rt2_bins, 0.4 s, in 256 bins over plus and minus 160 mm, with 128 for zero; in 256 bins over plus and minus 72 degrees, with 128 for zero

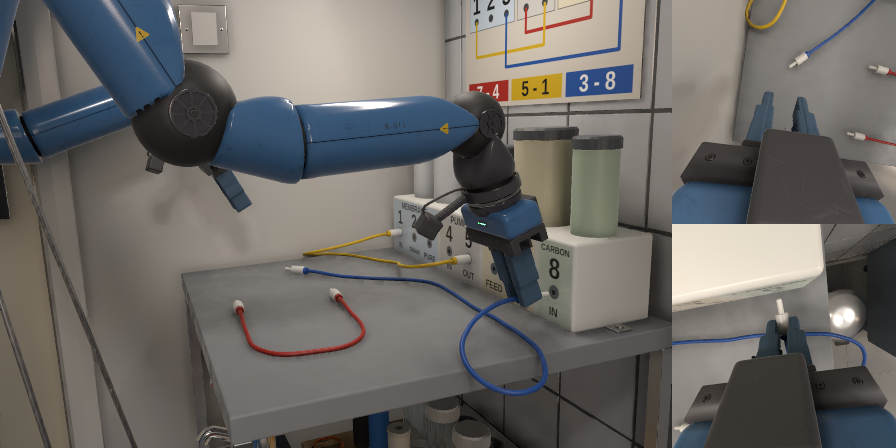R 640 -188 53, 34 0 -94, 0 -100 0, 13. L 364 237 140, 48 3 -88, 2 -100 -3, 26. Camera 199 -763 277, 32 93 -18, 94 -33 -4

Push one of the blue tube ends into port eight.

0 134 128 129 128 128 128 255 128 128 128 128 128 128 184
